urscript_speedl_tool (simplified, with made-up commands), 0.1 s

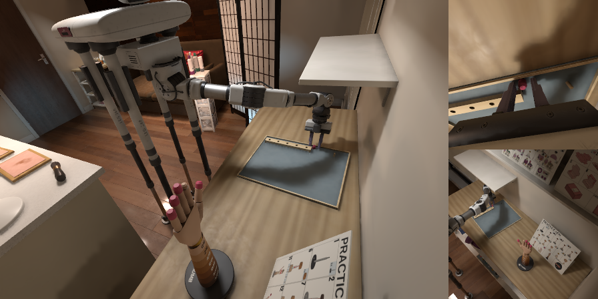R 365 655 830, -13 97 -22, 85 -1 -53, 31. Base. Camera 680, -8 60 80, 99 14 0

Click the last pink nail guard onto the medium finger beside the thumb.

speedl(in_tool([0.000, 0.000, 0.000, 0.00, 0.00, 0.00]), a=5)
rq_move(255)
set_base([0.000, 0.000, 0.00])
